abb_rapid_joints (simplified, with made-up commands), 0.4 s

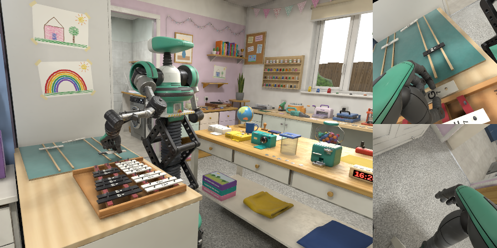R joints -15 8 0 138 0 -97 0, 316 -242 64, -24 -14 -96, 97 1 -24, 96, tips 15 -12 123, 21 106 124, 4 106 125, -13 107 122, -28 104 102. L joints -53 11 99 68 87 -114 -101, -211 550 76, -1 -21 -98, -99 15 -2, 8, tips 18 -30 107, 18 -62 109, 6 -45 62, -10 -43 56, -22 -42 51. Torso joints 323. Base. Camera -1146 1140 442, 64 -74 -20, -75 -66 3
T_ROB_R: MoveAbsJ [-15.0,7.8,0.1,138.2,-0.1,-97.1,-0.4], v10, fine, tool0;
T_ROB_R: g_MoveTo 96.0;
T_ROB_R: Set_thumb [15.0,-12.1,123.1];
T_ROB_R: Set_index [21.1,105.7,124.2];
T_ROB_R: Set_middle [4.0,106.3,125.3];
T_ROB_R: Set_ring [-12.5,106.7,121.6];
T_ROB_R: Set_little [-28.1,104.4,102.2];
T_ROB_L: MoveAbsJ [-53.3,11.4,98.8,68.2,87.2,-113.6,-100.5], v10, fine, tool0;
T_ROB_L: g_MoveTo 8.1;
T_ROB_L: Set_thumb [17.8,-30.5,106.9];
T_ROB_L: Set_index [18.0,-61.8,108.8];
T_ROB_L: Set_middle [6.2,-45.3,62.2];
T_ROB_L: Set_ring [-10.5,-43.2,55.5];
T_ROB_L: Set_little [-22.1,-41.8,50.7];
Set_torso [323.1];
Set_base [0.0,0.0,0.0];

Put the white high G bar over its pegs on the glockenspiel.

T_ROB_R: Set_thumb [14.9,-12.0,123.1];
T_ROB_L: MoveAbsJ [-55.3,12.6,96.9,61.5,85.2,-114.1,-110.1], v100, fine, tool0;
T_ROB_L: g_MoveTo 0.0;
T_ROB_L: Set_thumb [17.9,-37.5,102.8];
T_ROB_L: Set_index [19.7,-51.8,103.8];
T_ROB_L: Set_middle [6.2,-45.3,62.1];
T_ROB_L: Set_ring [-10.7,-43.5,55.2];
T_ROB_L: Set_little [-21.7,-41.7,50.7];
